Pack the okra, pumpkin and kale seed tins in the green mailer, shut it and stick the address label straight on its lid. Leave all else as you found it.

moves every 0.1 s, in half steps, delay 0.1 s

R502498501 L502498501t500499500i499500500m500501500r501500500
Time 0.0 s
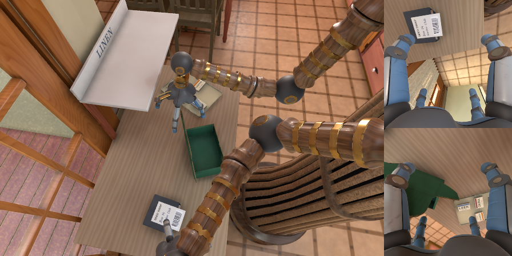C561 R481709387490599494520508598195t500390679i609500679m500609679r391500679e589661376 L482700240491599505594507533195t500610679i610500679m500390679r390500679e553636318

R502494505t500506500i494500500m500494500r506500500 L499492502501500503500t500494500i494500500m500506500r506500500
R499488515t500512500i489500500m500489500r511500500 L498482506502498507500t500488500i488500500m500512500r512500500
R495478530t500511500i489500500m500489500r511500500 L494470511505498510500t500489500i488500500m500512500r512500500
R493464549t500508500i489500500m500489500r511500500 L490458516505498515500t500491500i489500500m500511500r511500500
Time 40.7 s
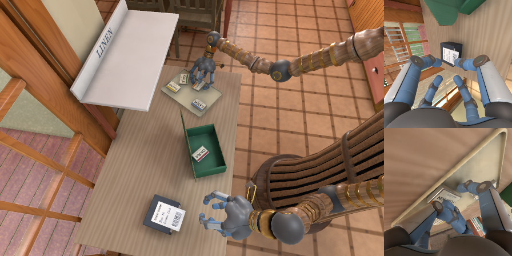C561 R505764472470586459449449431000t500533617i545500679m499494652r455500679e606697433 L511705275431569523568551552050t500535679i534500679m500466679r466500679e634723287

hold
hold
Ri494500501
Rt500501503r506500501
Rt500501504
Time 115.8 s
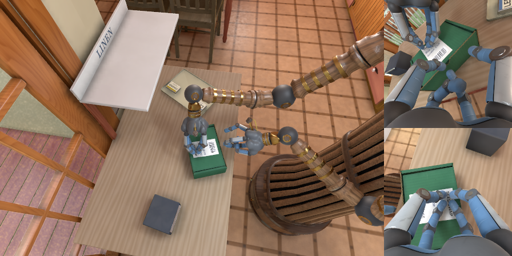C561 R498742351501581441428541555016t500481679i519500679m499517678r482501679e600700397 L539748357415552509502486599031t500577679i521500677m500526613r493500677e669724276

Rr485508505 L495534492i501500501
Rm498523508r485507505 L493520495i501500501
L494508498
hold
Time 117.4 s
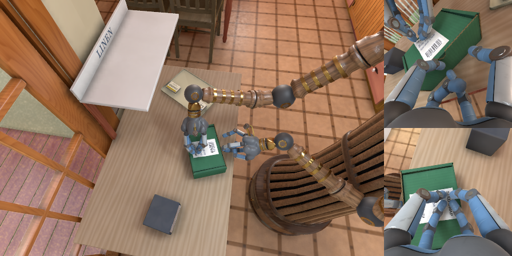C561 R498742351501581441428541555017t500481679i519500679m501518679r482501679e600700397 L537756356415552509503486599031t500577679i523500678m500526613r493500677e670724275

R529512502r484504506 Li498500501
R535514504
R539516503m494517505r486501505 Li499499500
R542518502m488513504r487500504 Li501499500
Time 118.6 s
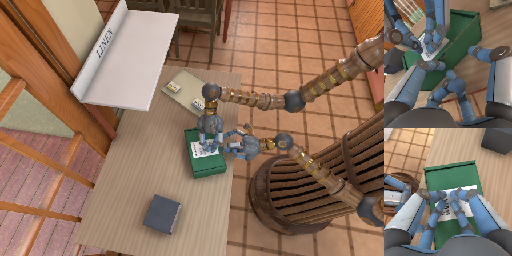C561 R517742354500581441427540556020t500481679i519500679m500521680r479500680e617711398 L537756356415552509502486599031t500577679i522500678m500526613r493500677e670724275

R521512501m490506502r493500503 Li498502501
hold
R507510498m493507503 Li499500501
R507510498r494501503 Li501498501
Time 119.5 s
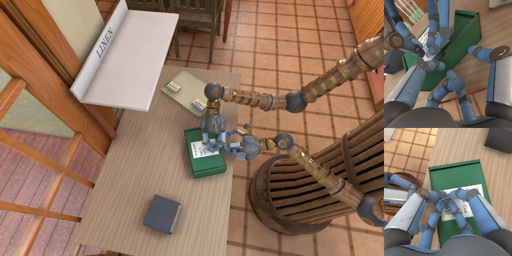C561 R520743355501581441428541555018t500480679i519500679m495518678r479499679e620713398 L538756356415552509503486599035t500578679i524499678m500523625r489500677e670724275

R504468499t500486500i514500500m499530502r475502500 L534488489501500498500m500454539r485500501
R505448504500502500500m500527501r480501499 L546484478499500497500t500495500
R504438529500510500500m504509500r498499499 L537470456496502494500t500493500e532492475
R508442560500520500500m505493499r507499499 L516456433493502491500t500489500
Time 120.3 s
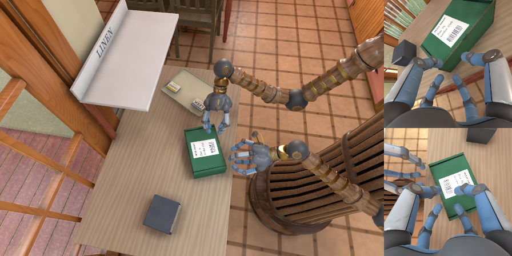C561 R522723373488581443442541570052t500465679i534500679m500537679r464500679e622714401 L545742334422562508504493600064t500555679i530500679m500471678r470500679e681721268

R506476549500518500500m500499500 L492452423491502488500t500488500
R504486529502512501500 L494458434493500489500t500488500
R503492514 L495470454495500492500t500488500
L496482471496500494500t500491500i499500499
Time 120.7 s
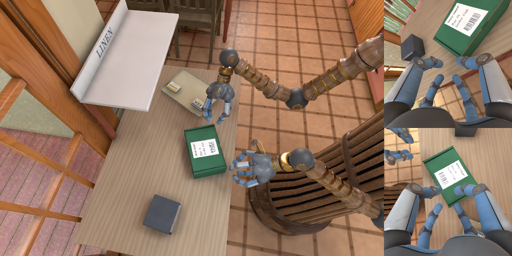C561 R522719383481581445451541577050t500465679i534500679m500535679r465500679e624714403 L543733319428569506506498600049t500539679i530500679m500471678r470500679e680722269

L497492484t500498498i494500497m500505498r505500498
Lt500499500i501500500m500499500r500500501
L503498499t500499500i499500500m500501500r501500500
Lt500493498i494500497m500506497r506500497
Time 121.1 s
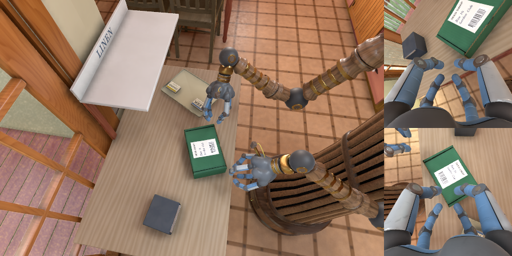C561 R522719383481581445451541577050t500465679i534500679m500535679r465500679e623714404 L543731316430571505506500600042t500534678i528500678m500472678r472500678e678722270

Lt500489495i485500493m500515493r515500492
Lt500501501i503500501m500497501r497500501
Lt500504502i505500503m500495503r495500503
Lt500500501i501500501m500499501r499500501
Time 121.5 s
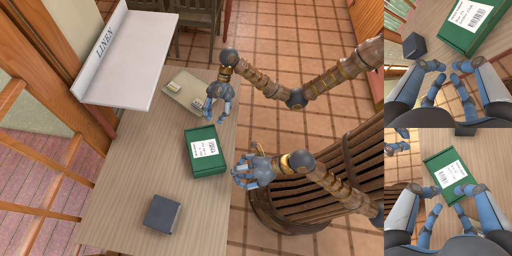C561 R522719383481581445451541577050t500465679i534500679m500535679r465500679e623714404 L543731316429571505506500600031t500528677i522500676m500477676r477500676e678722270

Lt500492497i489500495m500511495r511500495
Lt500490496i486500493m500514493r514500493
Lt500493497i491500495m500509495r509500495
Lt500496498m500504498r504500498
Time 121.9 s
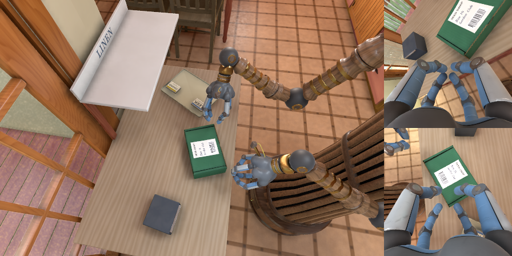C561 R522719383481581445451541577050t500465679i534500679m500535679r465500679e623714404 L543731316429571505506500600016t500522674i514500672m500486672r486500672e678722270

Lm500501500
Li500500501
Lt500499500
hold
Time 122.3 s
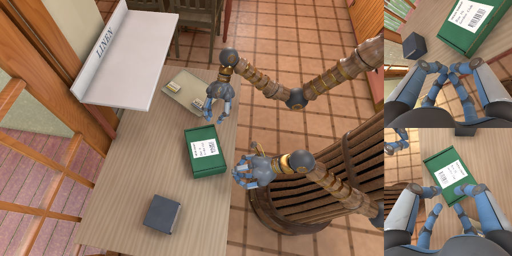C561 R522719383481581445451541577050t500465679i534500679m500535679r465500679e623714404 L543731316429571505506500600013t500519673i513500671m500487672r487500671e678722270

Li500500499
hold
hold
hold
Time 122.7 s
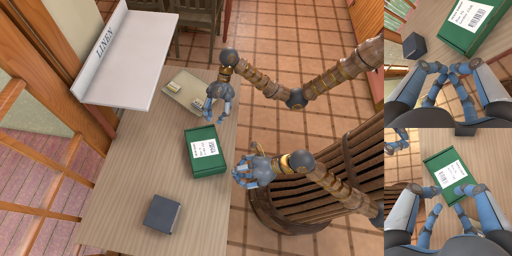C561 R522719383481581445451541577050t500465679i534500679m500535679r465500679e623714404 L543731316429571505506500600012t500518673i513500672m500487672r487500671e678722270

done
